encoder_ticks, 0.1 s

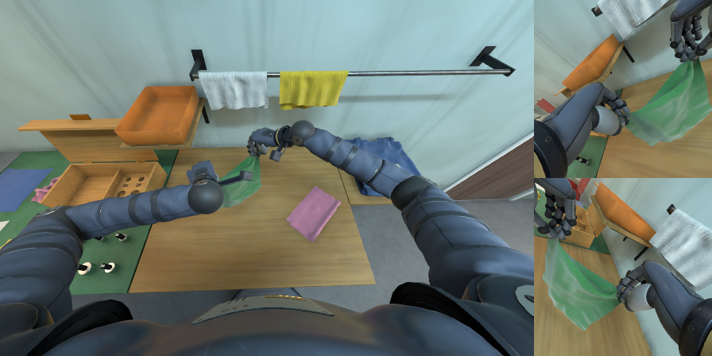R joints 54 28 -63 93 59 -44 2, 585 17 1064, 14 26 -96, 57 76 29, 0, tips 16 45 122, 21 59 126, 4 56 124, -12 53 122, -28 55 109. L joints 50 40 -78 131 3 -109 96, 470 160 1064, 28 8 -96, -87 -39 -29, 0, tips 16 -43 122, 21 -57 125, 4 -57 124, -13 -54 122, -28 -56 109. Torso joints 853. Base. Head -3 54. Camera 123 -4 1554, 58 -3 -81, -5 -100 0
2664,2368,1329,3105,2725,1543,2073,0,16,45,122,21,59,126,4,56,124,-12,53,122,-28,55,109,2616,2504,1165,3540,2081,811,3142,0,16,-43,122,21,-57,125,4,-57,124,-13,-54,122,-28,-56,109,853,0,0,2048,2016,2668

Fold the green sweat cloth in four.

2667,2356,1329,3090,2716,1542,2080,0,16,54,118,21,50,122,4,55,123,-12,53,122,-28,55,109,2617,2523,1171,3535,2088,840,3134,0,16,-49,119,21,-51,122,4,-56,123,-13,-54,122,-28,-56,109,853,0,0,2048,2017,2668
